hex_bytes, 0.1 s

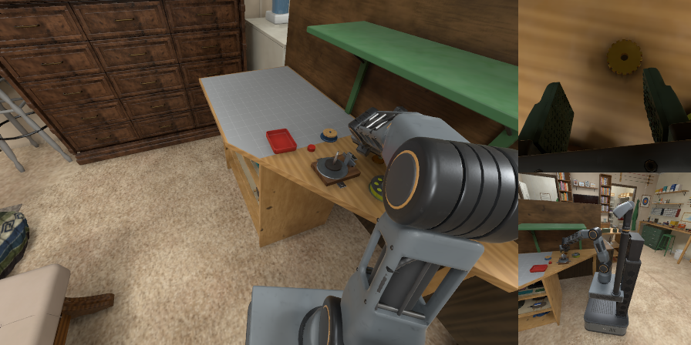R 376 432 521, 53 72 43, 64 -1 -77, 62. Base. Camera 504, 0 73 69, 100 0 0

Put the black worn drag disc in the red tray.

78A7916F285B8047AB585800800800
